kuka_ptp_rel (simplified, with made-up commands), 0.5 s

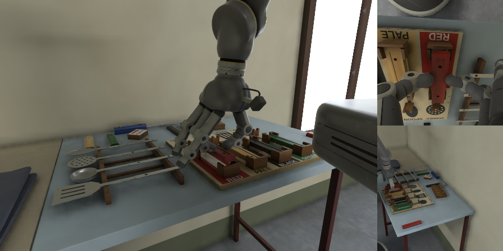R joints -50 14 -1 139 -2 21 -74, 309 290 60, 8 11 -99, -41 91 7, 21, tips 0 -24 158, 30 108 170, 0 20 160, -30 95 176. Torso joints 718. Camera -166 371 248, 97 -2 -26, -3 -100 -2

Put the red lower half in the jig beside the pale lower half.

PTP_REL {A1 -0.45, A2 2.61, A3 -0.25, A4 0.75, A5 0.49, A6 -4.92, A7 2.07}
GRIP(6.4)
